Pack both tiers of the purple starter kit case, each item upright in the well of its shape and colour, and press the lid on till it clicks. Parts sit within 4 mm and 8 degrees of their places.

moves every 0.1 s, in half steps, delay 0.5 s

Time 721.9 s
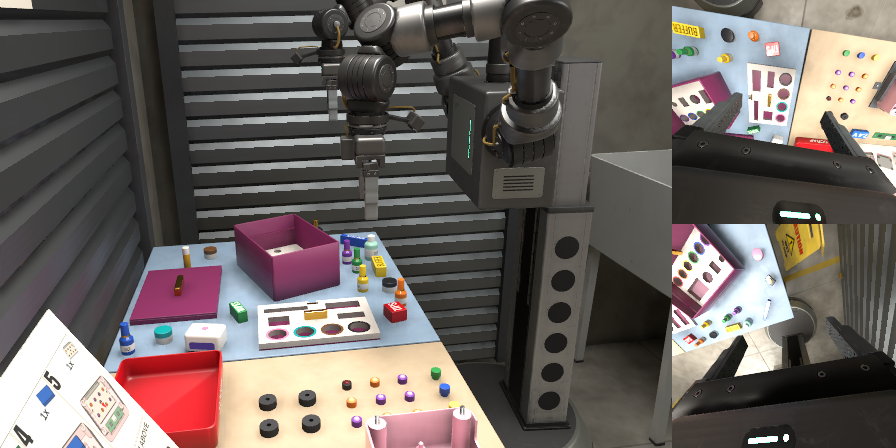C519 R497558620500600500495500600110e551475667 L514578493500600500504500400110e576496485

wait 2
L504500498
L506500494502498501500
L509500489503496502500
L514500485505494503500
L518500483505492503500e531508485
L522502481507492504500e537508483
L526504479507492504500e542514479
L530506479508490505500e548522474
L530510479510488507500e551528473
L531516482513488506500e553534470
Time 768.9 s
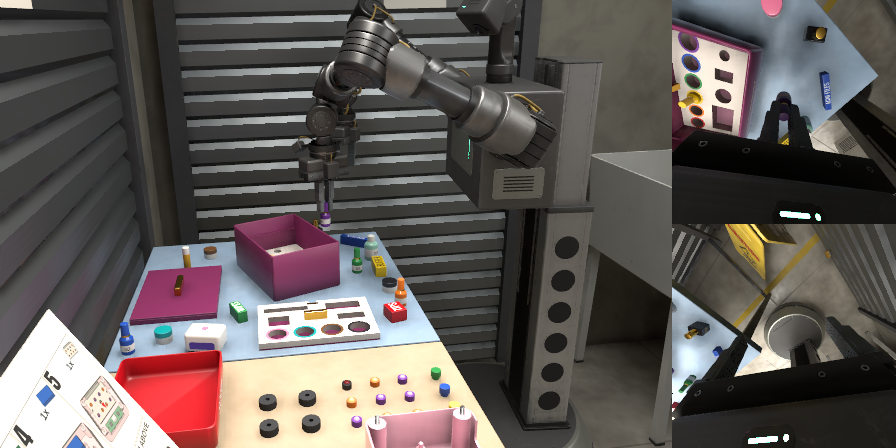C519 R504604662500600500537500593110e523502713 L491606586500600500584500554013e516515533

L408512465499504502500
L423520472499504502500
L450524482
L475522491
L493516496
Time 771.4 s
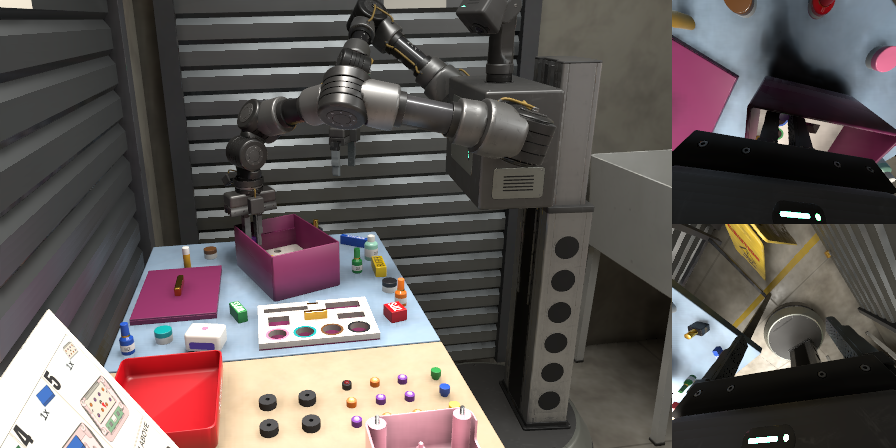C519 R504604662500600500537500593110e523502713 L450625571500600500587500549013e505538546

L500504500501500498510
L500504500500500500506
hold
hold
L500498500
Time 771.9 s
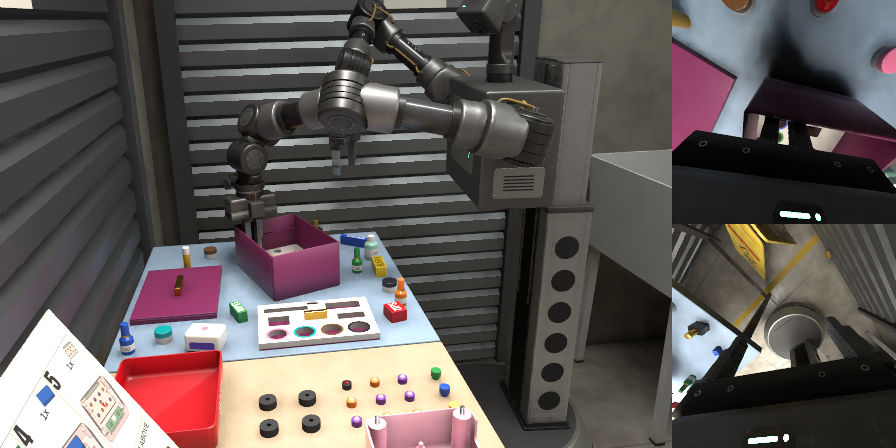C519 R504604662500600500537500593110e523502713 L450627571500600499587500549013e505540546

hold
hold
hold
L500484500
L500464500
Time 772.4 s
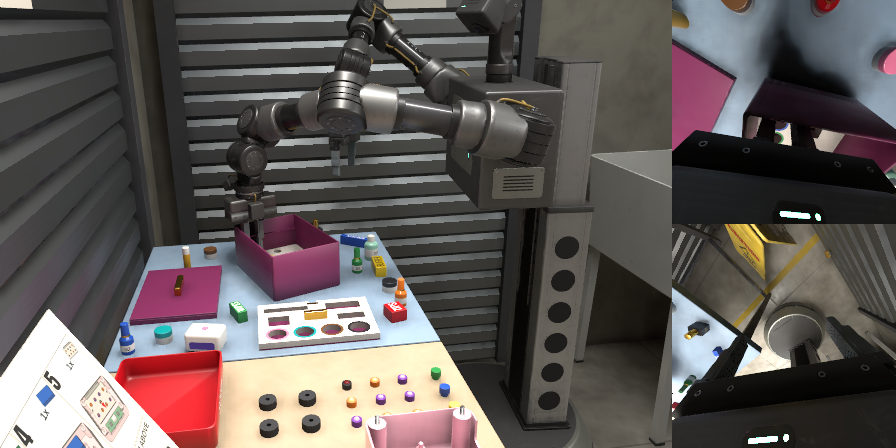C519 R504604662500600500537500593110e523502713 L450628571500600499587500549019e504540546

L502434504
L508414510
L524412530500498500500
L547432552501494498526
L565466573500492500500
L572494584500490500500e511474505
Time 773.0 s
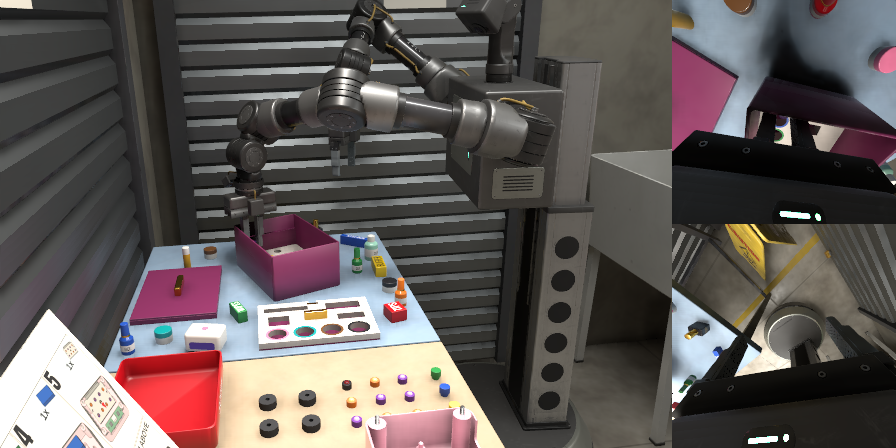C519 R504604662500600500537500593110e523502713 L450624571500600500587500549019e505538546

L577510588500490500500e507480519
L577514588501490498500
L577520590501490498500
L573528585501490498500
L562536573500492500500
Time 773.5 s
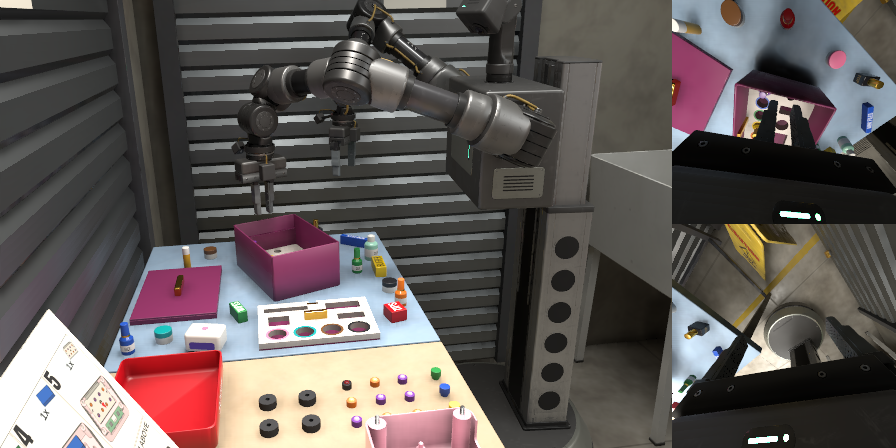C519 R504604662500600500537500593110e523502713 L458607581500600500585500552023e509525547

L550544556500494500500
L530542534501496498500
L512532515
L502518504
hold
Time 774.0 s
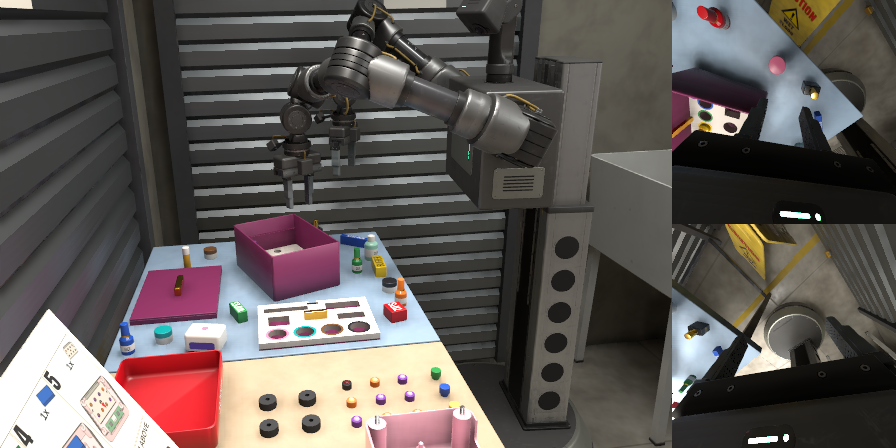C519 R504604662500600500537500593110e523502713 L477611603500600500580500560045e509524553

hold
hold
hold
L501508498500498500500
L504520498500496500500
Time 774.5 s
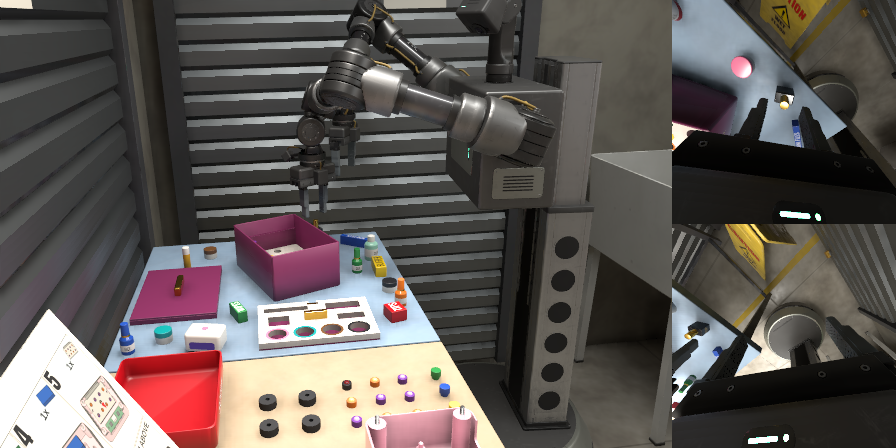C519 R504604662500600500537500593110e523502713 L484620611501600500578500562045e507530558

L503534499500496500500
L503542499
L502542501500498500500
L500538500
L500526500
L501516498499500502492
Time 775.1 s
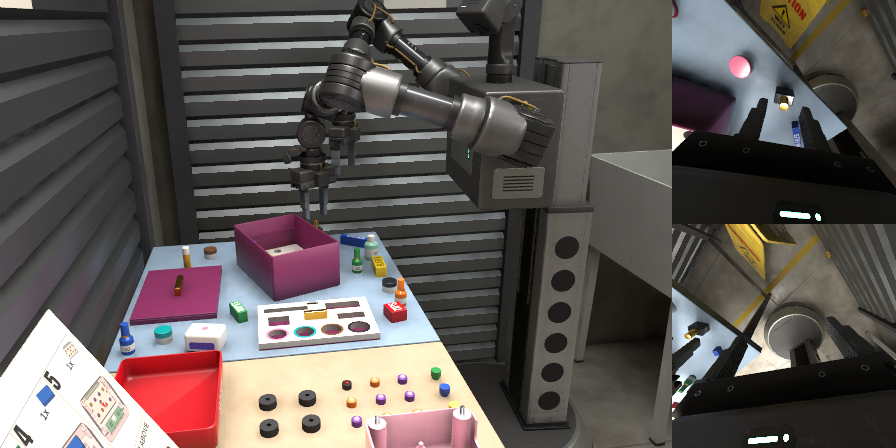C519 R504604662500600500537500593110e523502713 L485622611501600500578500563045e507532558

L500508500
L500504500500500500500
L500502500500500500492
hold
L500500500500500500492
